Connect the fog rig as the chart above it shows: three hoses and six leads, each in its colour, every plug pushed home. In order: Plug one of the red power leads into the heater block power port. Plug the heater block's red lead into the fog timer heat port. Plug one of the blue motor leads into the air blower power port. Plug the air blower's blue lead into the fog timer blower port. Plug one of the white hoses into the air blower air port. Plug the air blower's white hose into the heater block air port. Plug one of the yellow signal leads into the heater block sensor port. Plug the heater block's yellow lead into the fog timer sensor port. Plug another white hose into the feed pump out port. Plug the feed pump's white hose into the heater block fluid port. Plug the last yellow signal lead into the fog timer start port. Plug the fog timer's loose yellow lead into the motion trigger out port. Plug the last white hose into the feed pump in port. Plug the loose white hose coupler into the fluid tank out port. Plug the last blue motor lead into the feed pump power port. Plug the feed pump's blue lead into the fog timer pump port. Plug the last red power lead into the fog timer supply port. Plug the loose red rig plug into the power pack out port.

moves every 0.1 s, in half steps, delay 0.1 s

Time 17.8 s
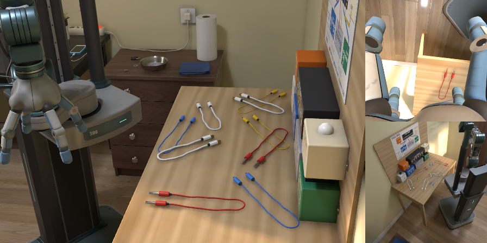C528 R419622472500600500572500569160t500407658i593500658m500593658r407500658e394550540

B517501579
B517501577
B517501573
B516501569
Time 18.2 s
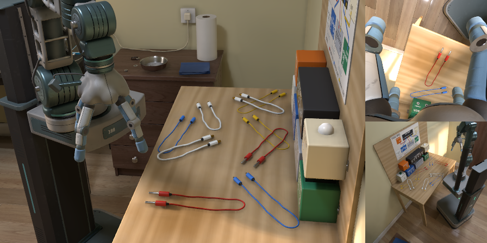C528 R454622477500600500554500584160t500407658i593500658m500593658r407500658e413550536

B514501564
B513501556
R498498499 B511501548
B509501540
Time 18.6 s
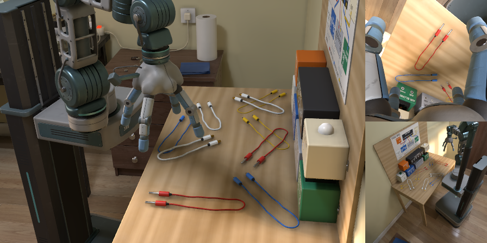C528 R481622487500600500536500593160t500407658i593500658m500593658r407500658e430550536

B507501531
R498500499 B505500520
B502500510
R496500499
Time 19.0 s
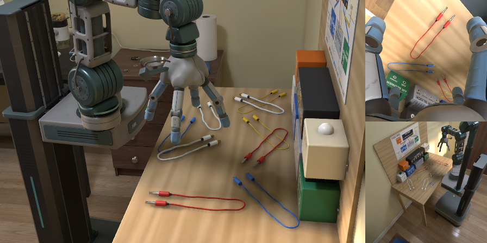C528 R494622493500600500527500596160t500407658i593500658m500593658r407500658e438550538

hold
hold
hold
R500496500t500512500i488500500m500488500r512500500
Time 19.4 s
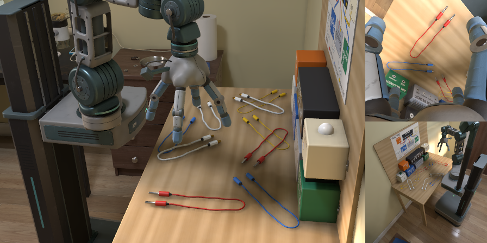C528 R494622494500600500526500597160t500407658i593500658m500593658r407500658e438550538

R501494502
R508494510501506498500t500511499i489500499m500489499r511500499
R514496518501514496500t500510499i490500499m500490499r510500499
R518500526504524493500t500512500i489500500m500489500r511500500
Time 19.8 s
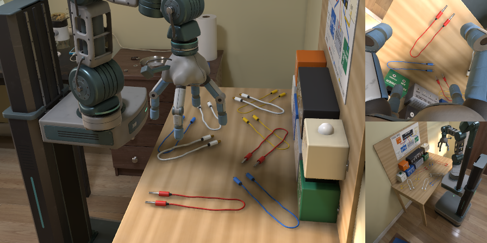C528 R495621494501600500528500596143t500419658i582500658m500581658r418500658e437550538

R523506531505532491500t500512500i488500500m500488500r512500500
R524512533505538489500t500513500i488500500m500488500r512500500
R524514533503538488500t500512500i488500500m500488500r512500500
R522514533503538488500t500512500i488500500m500488500r512500500
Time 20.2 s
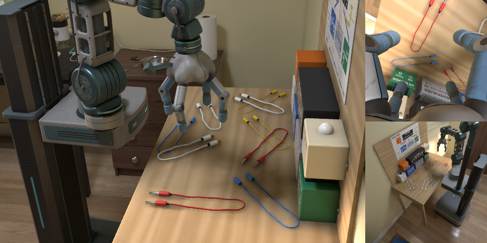C528 R499622501507600502548495588115t500434657i568500658m500568658r432500658e437550541

R522516533503538488500t500512500i488500500m500488500r512500500
R523518531501538488500t500512500i488500500m500488500r512500500
R523518531499538487500t500512500i488500500m500488500r512500500
R522516533499538487500t500512500i488500500m500488500r512500500
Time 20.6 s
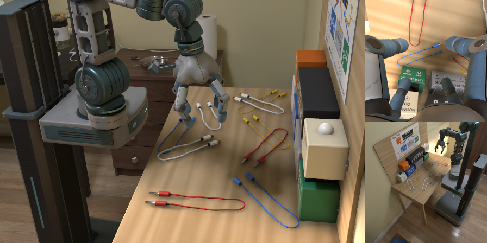C528 R504626507515599500570489570085t500450657i554500658m500554658r446500658e434550545

R522516533499538487500t500512500i488500500m500488500r512500500
R522518533497538487500t500512500i488500500m500487500r513500500
R522520533497538489500t500507500i487500500m500487500r513500500
R522520533496538491500t500505500i489500500m500489500r511500500
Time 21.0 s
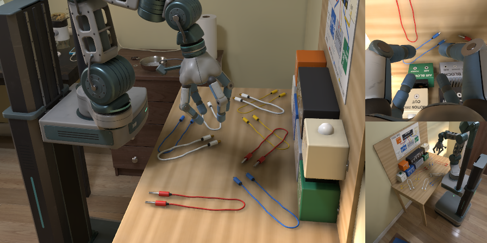C528 R510629514524597493586483548055t500465658i540500658m500539658r461500658e431551550

R524520533494538490500t500503500i494500500m500494500r506500500
R524520533494538490500t500504499i495500498m500495498r505500498
R524520533496538493500t500511496i486500494m500485494r514500494
R524520533497538497500t500501500i499500500m500499500r501500500
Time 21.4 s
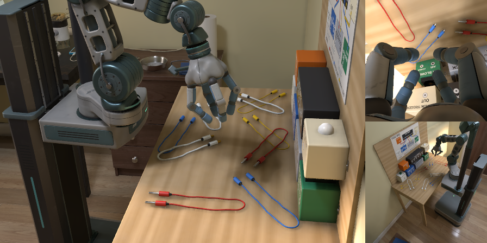C528 R515634521527595482595477522039t500471657i529500657m500529657r471500657e431552553

R526520534498540499500
R524522533498540499500t500495502r494500503
R525524531498540499500
R527524532498540499500
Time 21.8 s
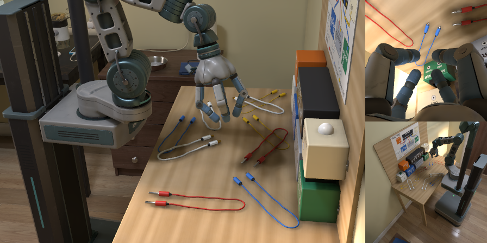C528 R520638528522594474597476494035t500473657i527500657m500527657r473500657e440552555

R526524534498540499500
R526524534496540499500m500501500
R524524533496540499500
R526524534495538497500
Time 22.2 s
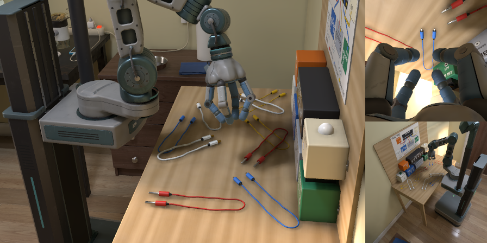C528 R525643534513593467591475466037t500472657i528500657m500528657r472500658e454550560

R525526531492538498500
R525526531490538497500
R527528532488538499500
R525528531485538500500
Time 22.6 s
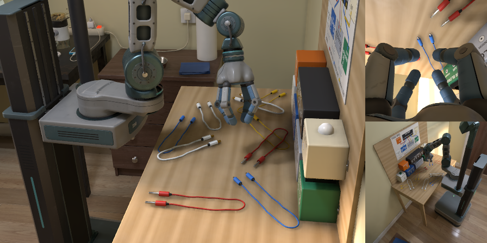C528 R530649541504591459577471443037t500472657i528500657m500528657r472500658e470550568

R525528531484536500500
R525530531481534501500
R525532531481534503500
R525534530480534505500
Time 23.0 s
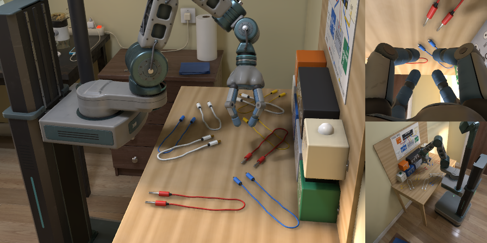C528 R535655547491586450559464428037t500472657i528500657m500528657r472500658e489555579

R524536527478532506500
R522540525477528508500
R520544524477524508500
R512542516484516506500
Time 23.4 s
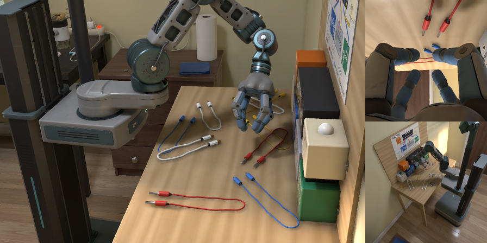C528 R540662553473576441543455422038t500472657i528500657m500529657r472500658e509568592

R505534505493506504500
R501522498498500501500
R501514498
hold
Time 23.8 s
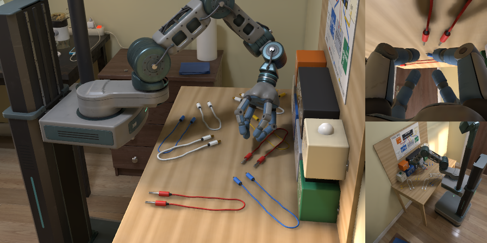C528 R542669555466571438539450422038t500472657i528500657m500529657r472500658e517578597

hold
hold
R496508493t500503499i496500498m500496498r505500498
R491518487502500499500t500511496i483500493m500483493r517500493
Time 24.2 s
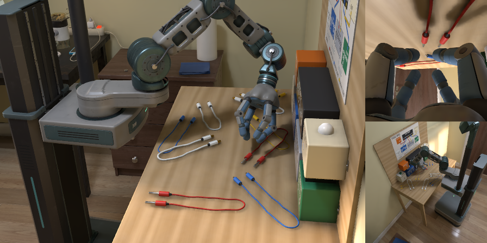C528 R542670555467571438539450423038t500472657i528500657m500529657r472500658e518578597

R486532482505500497500t500504499i493500498m500493498r507500498
R487540480505500495500t500511495i483500492m500483492r518500492
R490536485505502497500t500500501i501500501m500501501r500500501
R496526493t500494503i509500505m500509505r490500504
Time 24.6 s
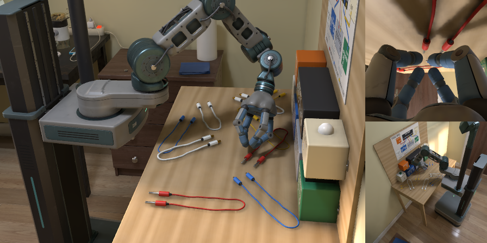C528 R539677551468572439538451422017t500480654i516500653m500516653r484500653e518578594

R499520498
R500518500t500495502
R500516500
R500514500t500506500i495500500m500495500r504500501
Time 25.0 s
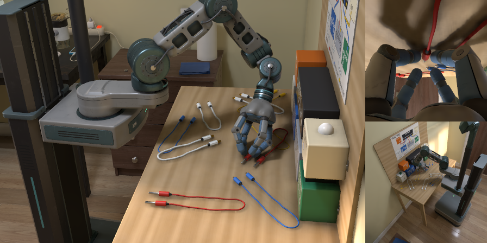C528 R539682551467573440537452421030t500475657i524500657m500524657r476500657e519580593

R500512500t500506499i492500497m500492497r508500498
R501510498t500515492i475500486m500473485r526500486
R501510498t500523484i463500472m500461471r538500472
R501510498t500526482i459500467m500465471r535500471
